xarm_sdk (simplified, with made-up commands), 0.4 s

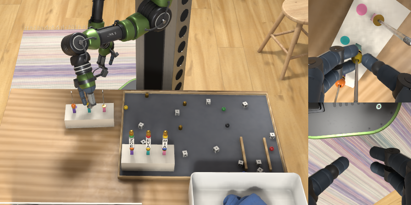R 73 -199 548, 0 0 -100, 100 0 0, 27, tips 0 -23 145, 12 22 147, -12 22 147. L 555 186 916, 0 0 -100, 38 92 0, 4, tips 0 11 145, 12 -10 147, -12 -11 146. Base. Camera 1283 1043 2102, -54 -42 -73, -63 78 2
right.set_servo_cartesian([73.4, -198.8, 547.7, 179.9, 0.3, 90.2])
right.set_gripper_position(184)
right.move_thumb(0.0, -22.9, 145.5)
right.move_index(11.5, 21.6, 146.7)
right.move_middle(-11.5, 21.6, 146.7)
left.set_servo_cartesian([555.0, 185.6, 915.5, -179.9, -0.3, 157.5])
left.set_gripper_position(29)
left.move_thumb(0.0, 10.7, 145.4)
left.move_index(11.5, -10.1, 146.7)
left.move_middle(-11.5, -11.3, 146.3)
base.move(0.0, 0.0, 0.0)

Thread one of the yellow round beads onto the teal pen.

right.set_servo_cartesian([73.3, -198.6, 547.8, 179.9, 0.3, 90.2])
right.set_gripper_position(183)
right.move_thumb(0.0, -23.1, 145.6)
right.move_index(11.5, 21.2, 147.1)
right.move_middle(-11.5, 21.2, 147.1)
left.set_servo_cartesian([554.9, 185.1, 912.6, -180.0, -0.2, 157.5])
left.set_gripper_position(74)
left.move_thumb(0.0, 14.6, 145.9)
left.move_index(11.5, -13.9, 147.1)
left.move_middle(-11.5, -15.9, 146.7)
base.move(-0.1, -0.2, 0.0)
